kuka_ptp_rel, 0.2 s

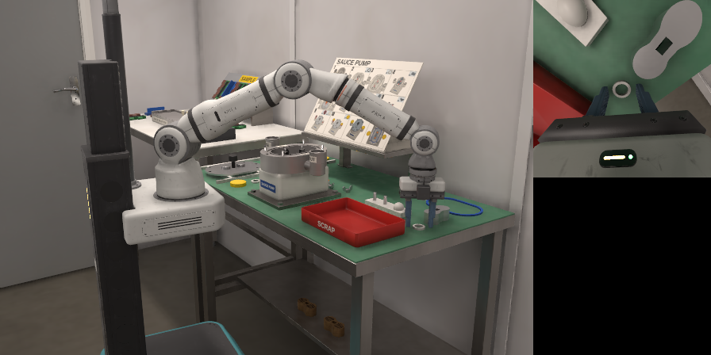R joints 40 57 63 0 60 -98, 594 -446 18, 0 1 -100, 85 -53 0, 47. Torso joints 420. Base. Camera -307 -1525 529, 38 89 -27, 92 -40 -2

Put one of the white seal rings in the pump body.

PTP_REL {A1 0.00, A2 0.20, A3 0.25, A4 -0.01, A5 -0.43, A6 0.01}
GRIP(25.8)
